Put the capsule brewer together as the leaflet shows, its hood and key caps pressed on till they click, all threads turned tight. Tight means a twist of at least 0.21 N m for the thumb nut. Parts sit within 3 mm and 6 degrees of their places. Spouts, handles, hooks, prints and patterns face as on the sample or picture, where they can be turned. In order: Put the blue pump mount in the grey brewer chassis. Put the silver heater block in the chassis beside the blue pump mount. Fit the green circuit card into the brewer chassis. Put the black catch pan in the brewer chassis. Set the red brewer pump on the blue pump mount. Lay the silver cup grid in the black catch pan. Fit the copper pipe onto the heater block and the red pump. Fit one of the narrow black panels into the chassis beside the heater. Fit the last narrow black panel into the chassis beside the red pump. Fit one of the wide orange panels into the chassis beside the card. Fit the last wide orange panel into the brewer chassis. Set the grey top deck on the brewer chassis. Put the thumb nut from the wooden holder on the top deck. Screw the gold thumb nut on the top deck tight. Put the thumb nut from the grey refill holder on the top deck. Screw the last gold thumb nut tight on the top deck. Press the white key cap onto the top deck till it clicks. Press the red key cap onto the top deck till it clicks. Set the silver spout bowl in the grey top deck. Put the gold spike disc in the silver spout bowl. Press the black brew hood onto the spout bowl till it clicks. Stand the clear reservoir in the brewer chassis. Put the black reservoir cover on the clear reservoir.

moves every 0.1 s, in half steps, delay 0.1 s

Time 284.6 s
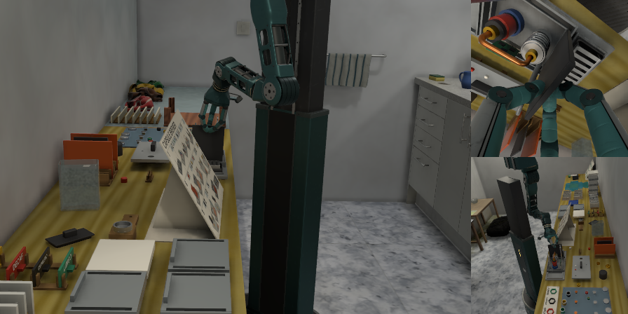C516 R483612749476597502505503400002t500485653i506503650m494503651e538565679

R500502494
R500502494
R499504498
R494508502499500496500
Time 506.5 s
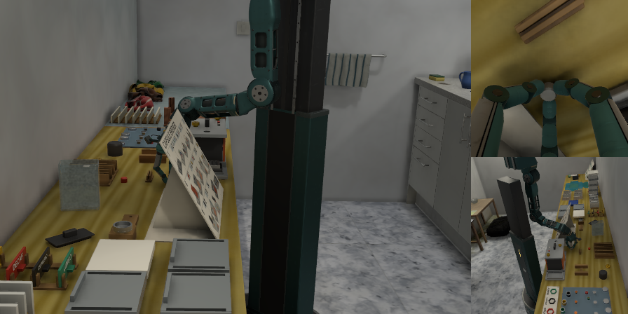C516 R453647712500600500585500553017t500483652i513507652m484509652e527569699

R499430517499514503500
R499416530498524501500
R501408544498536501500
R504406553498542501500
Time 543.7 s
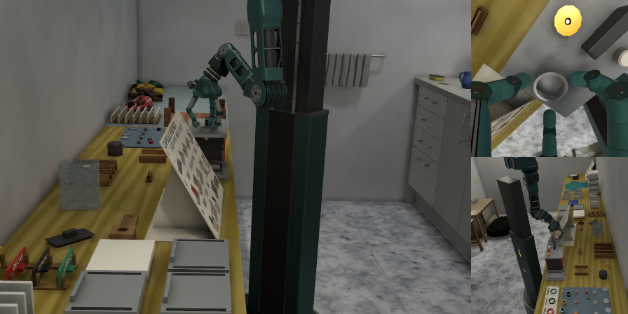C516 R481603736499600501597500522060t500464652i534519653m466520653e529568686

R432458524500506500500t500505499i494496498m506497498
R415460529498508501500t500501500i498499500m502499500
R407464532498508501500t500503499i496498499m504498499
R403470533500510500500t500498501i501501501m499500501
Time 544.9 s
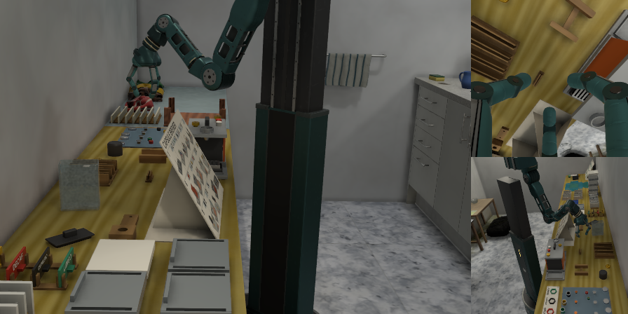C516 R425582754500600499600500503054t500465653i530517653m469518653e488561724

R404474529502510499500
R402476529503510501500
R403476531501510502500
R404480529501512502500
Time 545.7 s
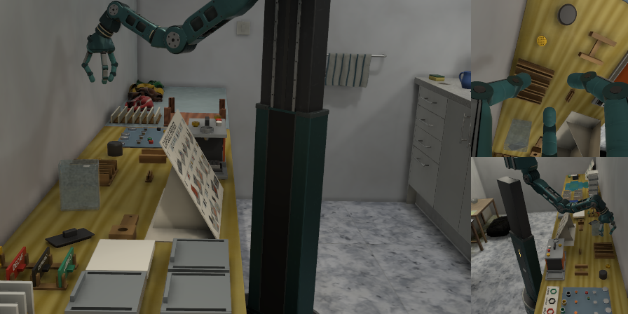C516 R384573766502600499599498487054t500465653i530517653m469518653e457532735

R481526506503502503500
R494522502
hold
hold
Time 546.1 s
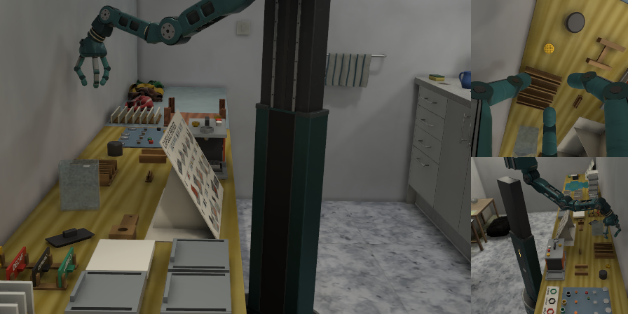C516 R379578768500600500599500485054t500465653i530517653m469518653e454528735

hold
R501502502
R501510502e501506502
R502518499e500518500
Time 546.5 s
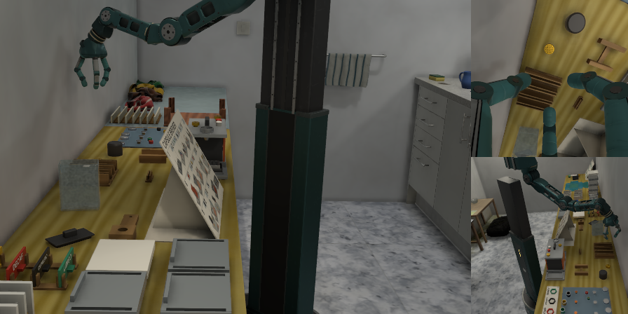C516 R379578768500600501599500485054t500465653i530517653m469518653e455528735

R501526497e500530500
R499534498e500536500
R500544500e500538500
R500548500e500538500
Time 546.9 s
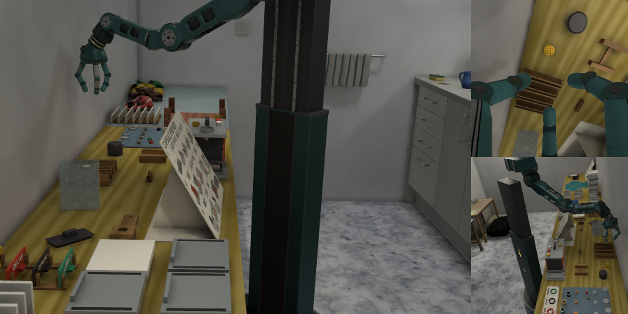C516 R379584768500600501599500485054t500465653i530517653m469518653e455534735

R500544500e500538500
R500540500e500538500
R500534500e500538500
R500536500e500538500
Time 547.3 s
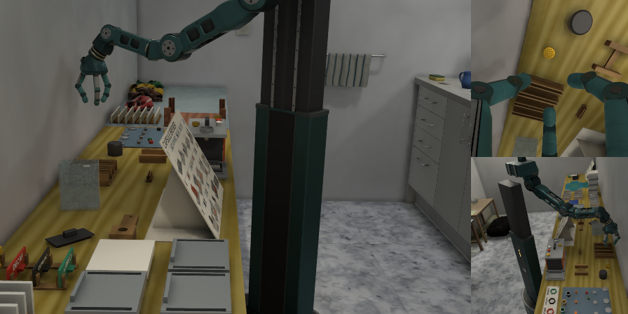C516 R379594768500600501599500485054t500465653i530517653m469518653e455542735

R500536500e500538500
R500536500e500538500
R500540500e500540500
R500540500e500540500
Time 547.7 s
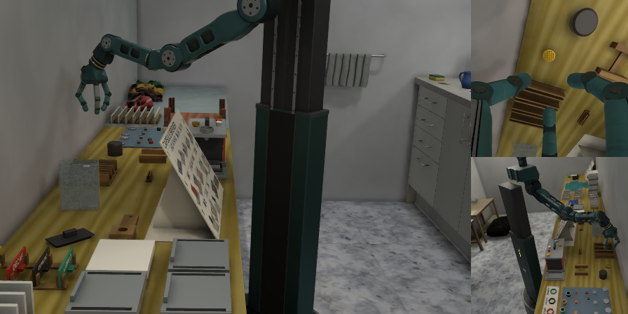C516 R379602768500600501599500485054t500465653i530517653m469518653e455550735

R502538499e500540500
R500536500e500538500
R500540500e500540500
R500540500e500540500
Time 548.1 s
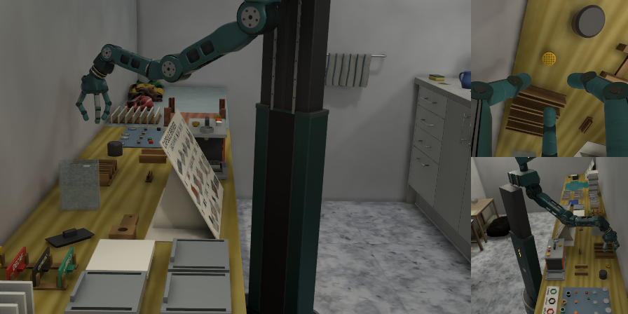C516 R379610768500600501599500485054t500465653i530517653m469518653e455559735

R500538500e500540500
R500540500e500540500
R500540500e500540500
R502542499e500540500
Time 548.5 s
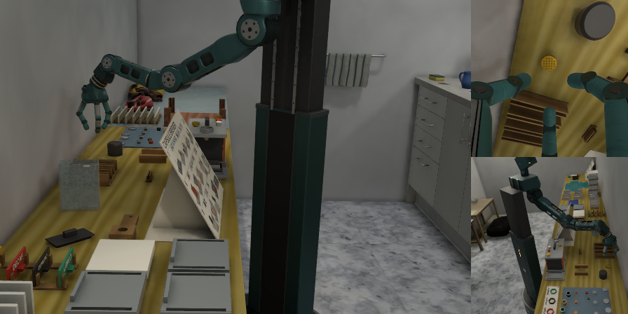C516 R379619768500600501599500485054t500465653i530517653m469518653e455567735

R502536499e500538500
R500536500e500536500
R500536500e498536501
R500536500e498538501
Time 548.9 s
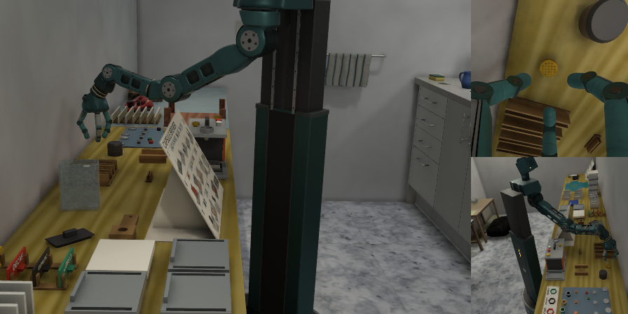C516 R379628768500600501599500485054t500465653i530517653m469518653e455576735

R500538500e500540500
R500538500e500540500
R499536498e500540500
R499530498e498538501
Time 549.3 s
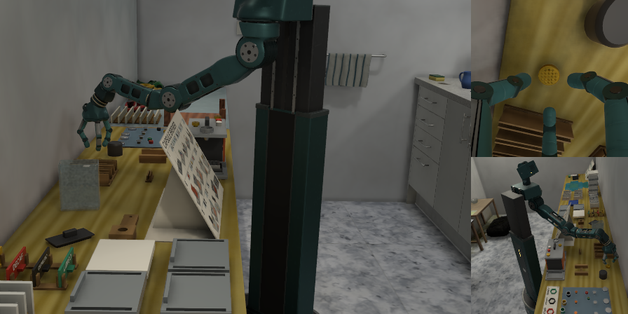C516 R379636768500600501599500485054t500465653i530517653m469518653e455584735

R500520500e498530501
R500508500
hold
hold
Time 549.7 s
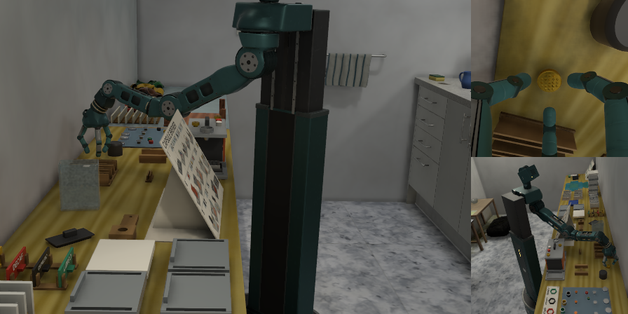C516 R379640768500600501599500485054t500465653i530517653m469518653e455590735

hold
R502504499
R502516499
R500530500498500501500
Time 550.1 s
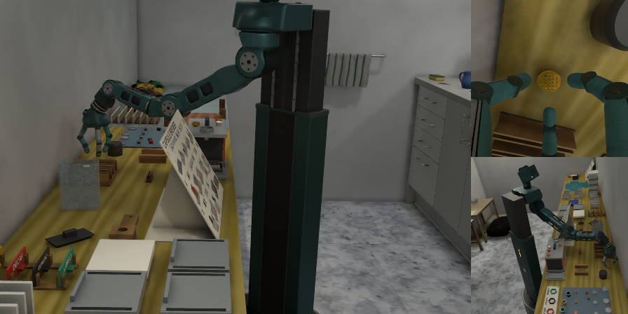C516 R379640768500600501599500485054t500465653i530517653m469518653e455590735

R500536500
R501532502
R500520500
R500508500
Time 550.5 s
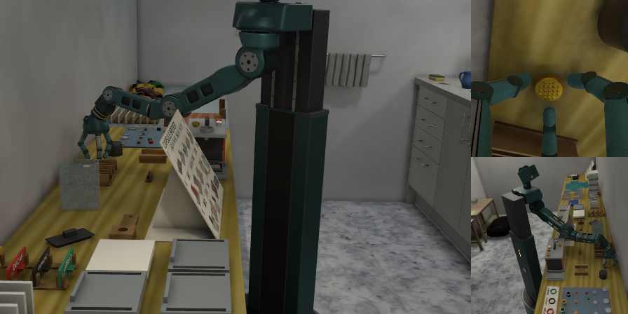C516 R379647768500600500599500485054t500465653i530517653m469518653e455591735

hold
Rt500503500i497499500m503499500
Rt500506500i496497500m504497500
hold
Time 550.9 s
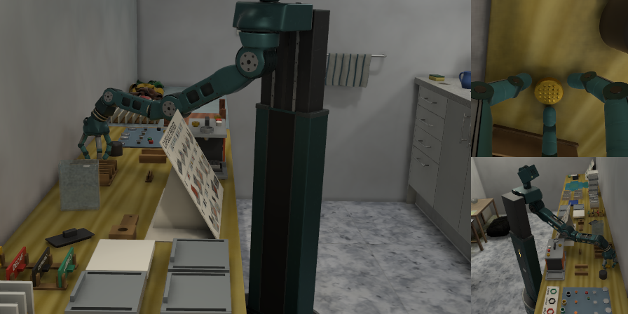C516 R379648768500600500599500485051t500466653i529517653m470517653e455591735

Rt500506500i495497500m505497500
Rt500506500i496497500m504497500
Rt500506500i496497500m504497500
Rt500506500i496497500m505497500
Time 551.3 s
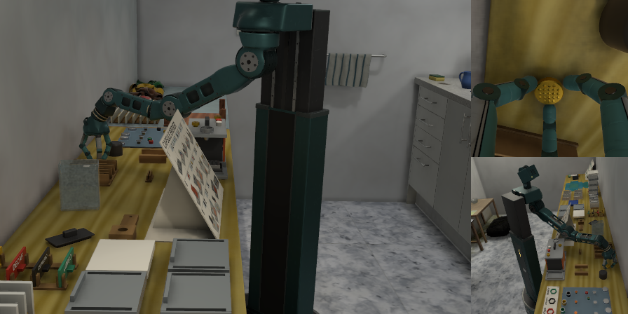C516 R379648768500600500599500485039t500474653i524514653m475514653e455591735

Rt500501500i496497500
Rt500503499i497498499m503498499
Rt500508497i491495496m509495496
Rt500513495i485491493m515491493
Rt500514494i483490492m517490492
hold
Ri484491492
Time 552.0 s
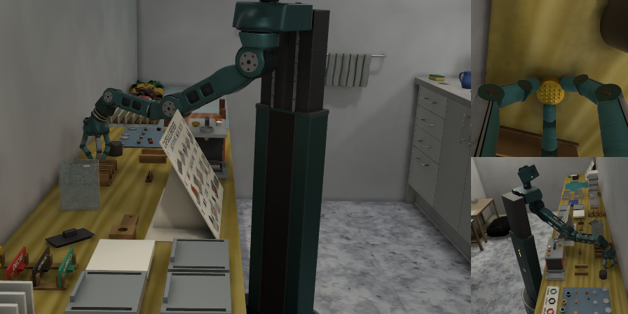C516 R379648768500600500599500485032t500478652i522513652m478513652e455591735

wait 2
R500498500
R500492500e500492500
R500482500e500480500
R500470500e498470501
R500462500e498462501
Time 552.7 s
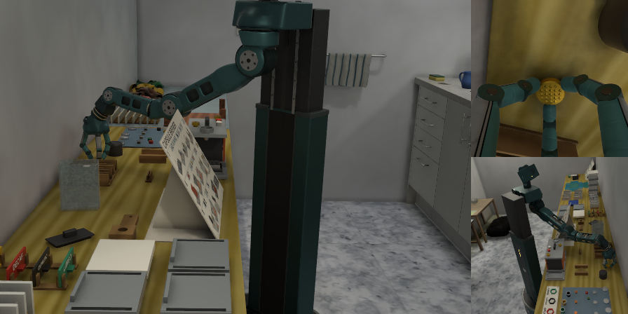C516 R379646768500600500599500485032t500478652i522512652m478513652e455589735

R500454500e498458501
R500448500e500456500
R502448499e500456500
R502450499e500454500
